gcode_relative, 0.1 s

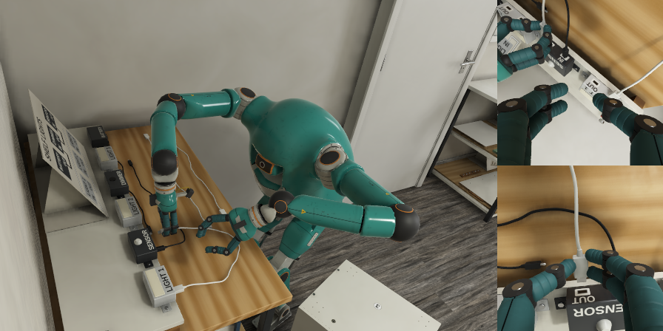R 580 39 80, 0 8 -100, 21 97 8, 11, tips 0 -13 143, 12 14 146, -12 14 146. L 552 202 154, 65 -45 -61, -1 80 -60, 29, tips 0 24 145, 12 -22 147, -12 -23 147. Base. Camera 1056 827 985, -58 -58 -57, -77 63 13

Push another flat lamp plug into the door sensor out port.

T1 G91 G1 X2.5 Y-0.3 Z-3.0 A0.1 B-0.1 C0.1 S0.4
